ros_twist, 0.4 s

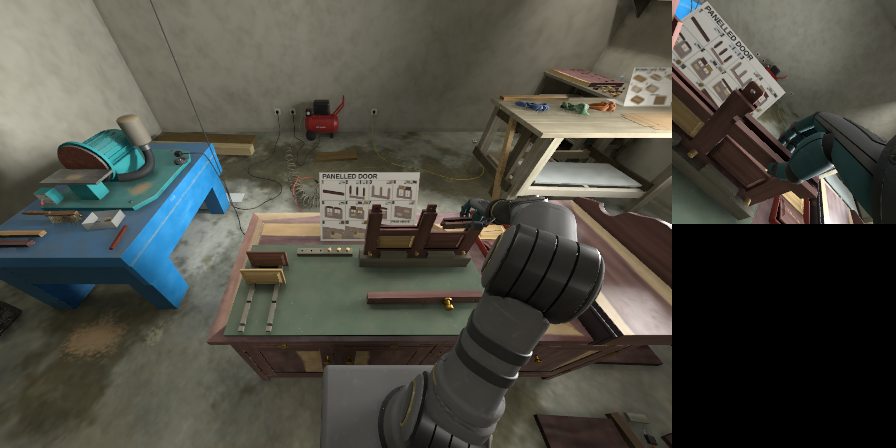R 533 -239 307, 20 -1 -98, 98 2 20, 19, tips 11 24 105, 19 56 105, 3 56 103. Base. Head 0 45. Camera 21 158 805, 71 0 -71, 0 -100 0

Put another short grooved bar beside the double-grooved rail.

twist: {linear: {x: 0.127, y: -0.001, z: 0.040}, angular: {x: -0.02, y: -0.01, z: -0.01}}
gripper: {position: 0.004}
thumb: {thumb_x: 0.000, thumb_y: 0.000, thumb_z: 0.000}
index: {index_x: 0.000, index_y: 0.000, index_z: 0.000}
middle: {middle_x: 0.000, middle_y: 0.000, middle_z: 0.000}
cmd_vel: {linear: {x: 0.000, y: 0.000}, angular: {z: 0.000}}
head: {pan: 0.00, tilt: 0.00}
